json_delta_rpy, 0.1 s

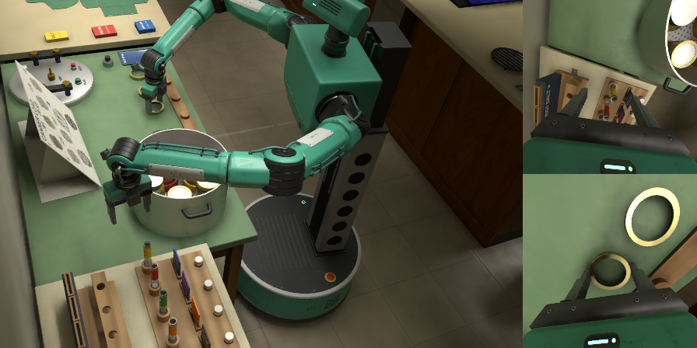R 581 -347 17, 0 0 -100, -56 -83 0, 72. L 702 393 266, 0 0 -100, -94 -33 1, 82. Base. Camera 698 1337 1392, -24 -66 -71, -97 22 12

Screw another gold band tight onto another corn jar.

{"right": {"position": {"x": 0.6, "y": 4.2, "z": 10.6}, "rotation": {"roll": 0.0, "pitch": 0.0, "yaw": 2.1}, "grip": 0.57}}
